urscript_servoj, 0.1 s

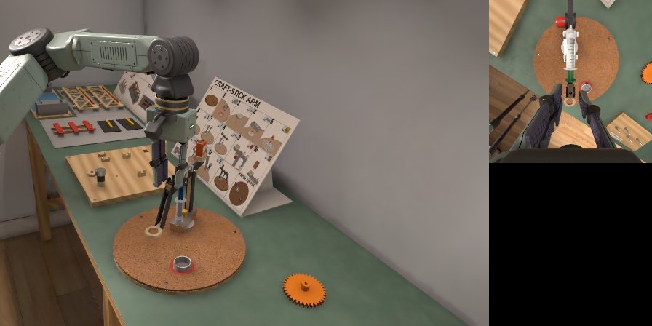R joints -41 110 67 119 61 97 75, 563 -159 171, 0 -3 -100, 36 -93 2, 28. Torso joints 608. Base. Camera 82 -665 560, 74 51 -44, 61 -78 13
servoj([-0.7241, 1.9244, 1.1685, 2.0822, 1.0590, 1.6961, 1.3028])
rq_move(195)
set_torso([0.608])
set_base([0.000, 0.000, 0.0000])

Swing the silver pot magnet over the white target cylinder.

servoj([-0.7470, 1.9445, 1.1164, 2.0435, 1.0189, 1.7488, 1.3326])
